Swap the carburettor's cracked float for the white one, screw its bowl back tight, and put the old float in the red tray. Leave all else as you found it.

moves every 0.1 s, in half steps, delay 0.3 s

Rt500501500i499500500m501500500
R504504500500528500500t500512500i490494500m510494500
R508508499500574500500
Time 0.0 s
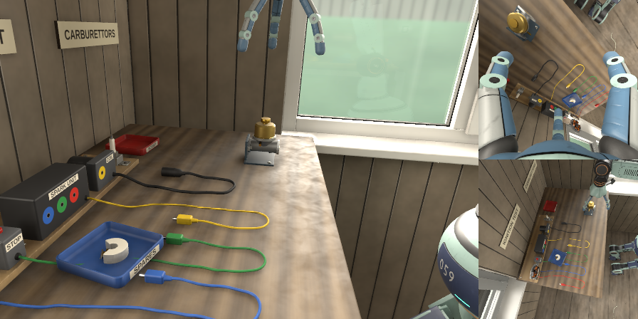C521 R518509426500600500504500400142t500418647i571541647m429541647e601453400

R514514501498602500500t500511499i491495499m509495499
R518518501498608500500t500507499i491495499m509495499
R522522502500610500500t500506500i490495500m510495500
R526526502500610500500t500505500i490494500m510494500
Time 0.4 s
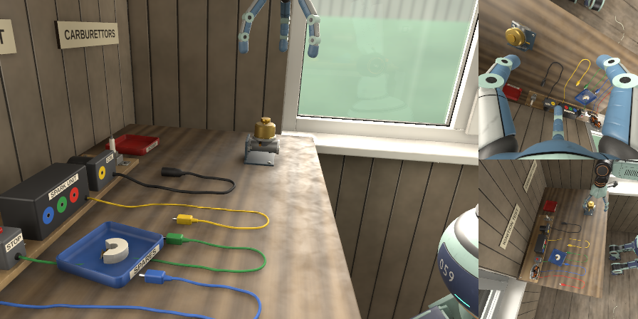C521 R519510426500600500469500405126t500429647i561535647m439535647e602453399

R528530502500610500500t500506500i489494500m511494500
R532532501500610500500t500507500i490494500m510494500
R534532501500610498500t500508500i490494500m510494500
R534534501498610498500t500508500i490494500m510494500
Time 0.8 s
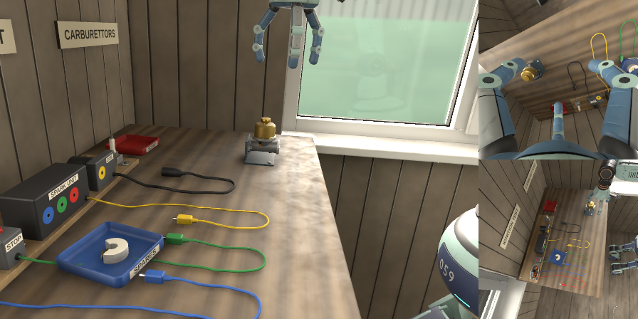C521 R525515426500600500409500458104t500437647i550529647m449529647e607451398

R534534503500610500500t500509500i490494500m510494500
R534534503500610500500t500509500i490494500m510494500
R534534501500610500500t500510500i490494500m510494500
R534536501500612498500t500512500i490494500m511494500
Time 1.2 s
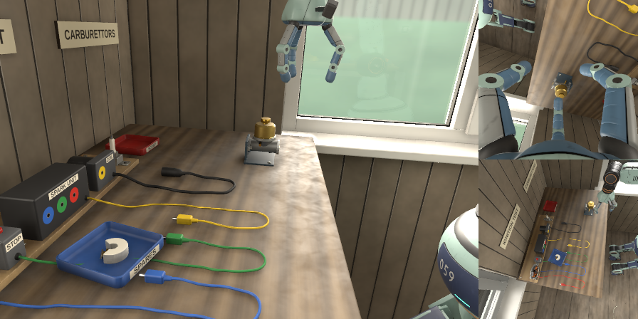C521 R532523426500600500408500539080t500446646i539522647m461522647e612449396

R534534501500612500500t500512500i490494500m510494500
R532534501500610500500t500512500i496497500m505497500
R532532501498610500500t500512500i496497500m504498500
R532532501498610500500t500503500
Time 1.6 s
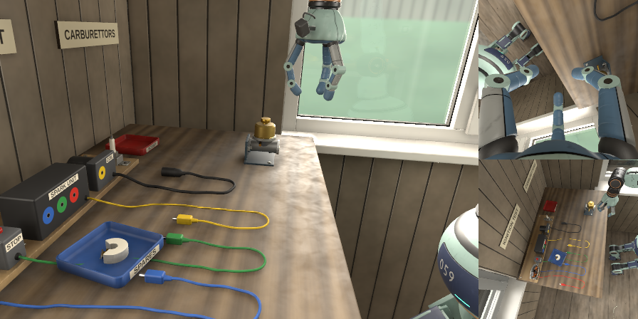C521 R539530427500600500467500594053t500459647i527516647m473516647e617448394

R530530502500610500500t500508497i486492495m514492495
R526526502500610498500t500505500i499500500m501499500
R522522502500610498500t500510497i490494495m510494495
R518520501500608500500t500517493i482490489m517490489
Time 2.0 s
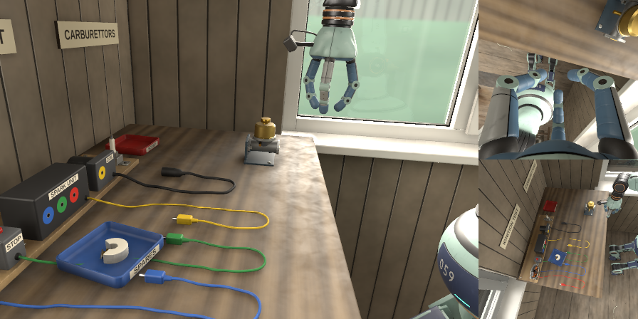C521 R547537427500600500547500588038t500470647i522512647m478513647e621448392

R514514501500610500500t500499501i504503502m495503502
R512510499500610500500
R508508499500582500500
R502502500500538500500
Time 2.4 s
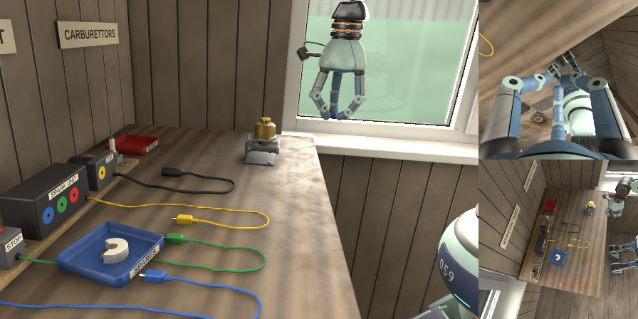C521 R551542427500600500597500526005t500485642i507504640m493504640e624448391

R500500500
hold
Ri501500500
B501498500
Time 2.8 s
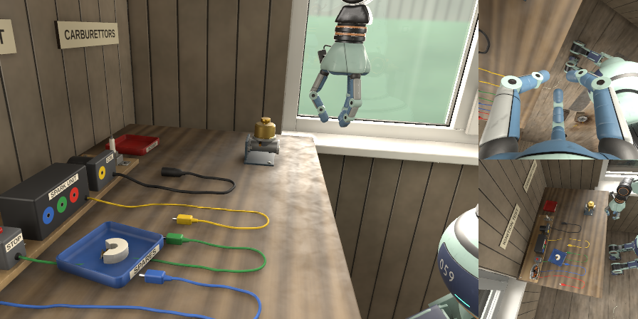C521 R552543427500600500598500478032t500475646i520512647m479512647e625447391

B505494500
B510488500
B515481500
B518476500
B522471500
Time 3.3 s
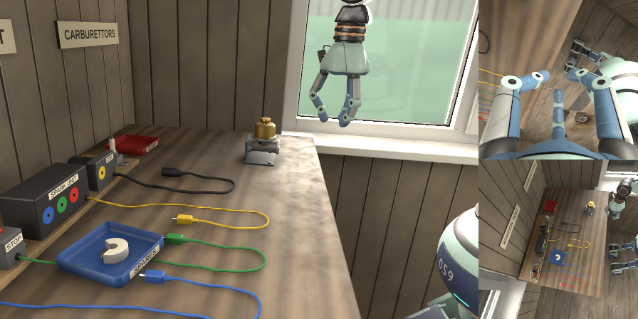C521 R552543428499600500598501478033t500475646i521512647m479512647e624447392

B524468500
B526466500
B527465500
B527465500
